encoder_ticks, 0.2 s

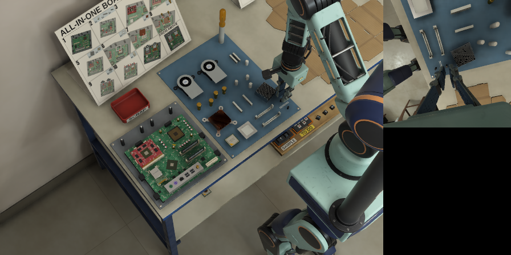R joints -3 41 -19 131 51 16 27, 364 -91 41, 0 0 -100, 100 0 0, 13. Torso joints 430. Base. Camera -184 678 1521, 38 -27 -88, -61 -80 -2
2018,2511,1830,3540,2632,2227,2360,13,430,0,0,2048

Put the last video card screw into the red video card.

2038,2522,1853,3539,2646,2209,2345,13,430,0,0,2048
